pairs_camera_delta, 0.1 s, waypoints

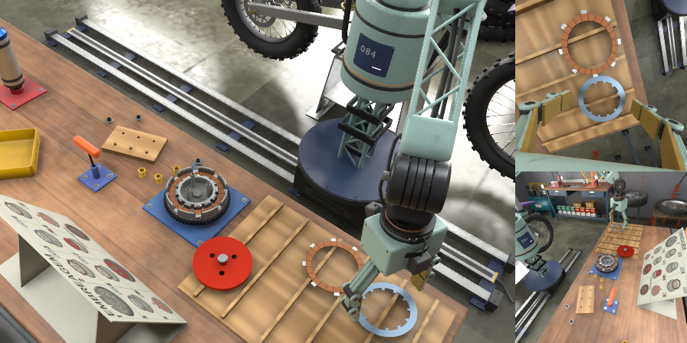R 262 257 994, 4 71 70, 91 -32 27, 146. Base. Camera 960, 6 -66 -75

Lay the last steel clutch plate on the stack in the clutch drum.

position x=+4 y=+4 z=-1 rotation rx=-1.0 ry=+0.6 rz=-0.1 | base forward=+0 left=+1 turn_left=+0.0
